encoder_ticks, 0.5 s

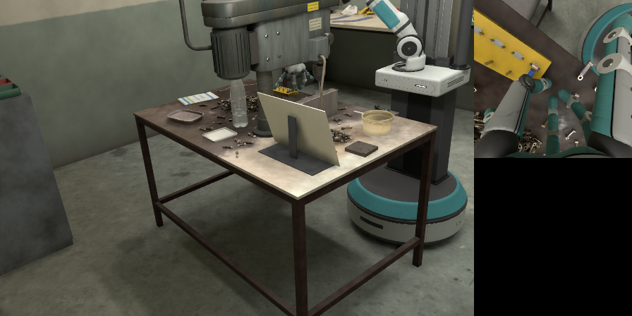R joints 59 32 99 -5 51 -125, 324 -477 52, -7 0 -100, 36 93 -3, 20, tips 0 -18 147, 111 -36 131, 10 14 147, -11 15 147, -110 -36 131. Torso joints 514. Base. Camera 1956 1125 728, -54 -73 -42, -77 63 -9
2725,2416,3170,1996,2628,623,20,0,-18,147,111,-36,131,10,14,147,-11,15,147,-110,-36,131,514,0,0,2048

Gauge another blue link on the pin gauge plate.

2731,2349,3308,1991,2563,619,20,0,-17,146,114,-37,128,10,14,146,-11,14,146,-113,-37,129,514,0,0,2048
